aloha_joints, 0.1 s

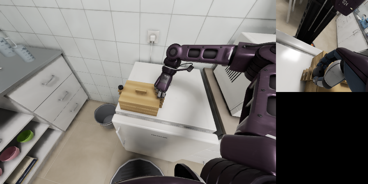R joints 110 50 -120 98 130 -78 -101, 424 -196 113, 11 -10 -99, -72 67 -15, 23, tips 13 19 104, 20 55 106, 5 55 105, -8 34 55, -18 33 49. Torso joints 646. Base. Camera 127 -15 513, 63 -11 -77, -17 -99 0
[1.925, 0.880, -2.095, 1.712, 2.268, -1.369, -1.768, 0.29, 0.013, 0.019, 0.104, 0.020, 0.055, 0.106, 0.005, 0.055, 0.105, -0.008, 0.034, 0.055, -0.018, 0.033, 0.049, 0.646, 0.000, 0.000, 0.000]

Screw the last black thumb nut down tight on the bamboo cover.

[1.926, 0.895, -2.097, 1.716, 2.269, -1.346, -1.722, 0.09, 0.014, 0.034, 0.101, 0.018, 0.045, 0.103, 0.005, 0.049, 0.103, -0.008, 0.034, 0.052, -0.017, 0.033, 0.047, 0.646, 0.000, 0.000, 0.000]
